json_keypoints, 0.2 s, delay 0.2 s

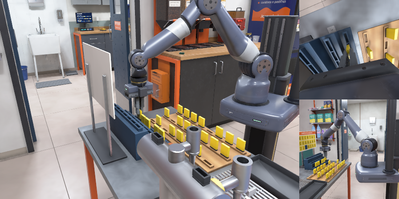R 511 -279 884, 0 0 -100, -96 26 0, 7. Base. Camera 1112 414 1281, -65 -68 -35, -72 69 -1
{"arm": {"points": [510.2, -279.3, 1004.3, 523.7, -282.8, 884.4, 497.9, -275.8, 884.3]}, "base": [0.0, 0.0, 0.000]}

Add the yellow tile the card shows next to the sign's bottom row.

{"arm": {"points": [510.5, -278.9, 990.6, 520.7, -281.4, 870.7, 501.4, -276.2, 870.6]}, "base": [0.1, -0.1, 0.000]}
